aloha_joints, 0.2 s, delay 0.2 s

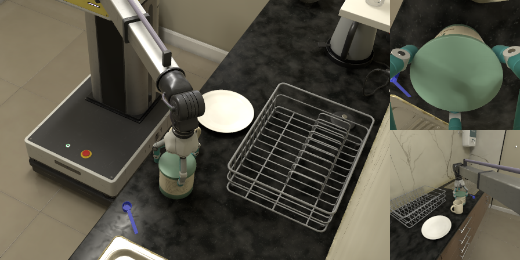R joints -54 208 211 -3 -93 -45, 563 675 96, 2 -7 -100, -16 99 -7, 98, tips 0 -58 147, 49 28 147, -49 29 147. Torso joints 711. Camera 1471 1120 1344, -62 -27 -73, -46 88 6
[-0.937, 0.208, 0.211, -0.055, -1.615, -0.793, 0.69, 0.000, -0.058, 0.147, 0.049, 0.028, 0.147, -0.049, 0.029, 0.147, 0.711]

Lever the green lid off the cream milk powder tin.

[-0.938, 0.208, 0.211, -0.055, -1.615, -0.793, 0.56, 0.000, -0.032, 0.144, 0.012, 0.007, 0.137, -0.012, 0.007, 0.137, 0.711]
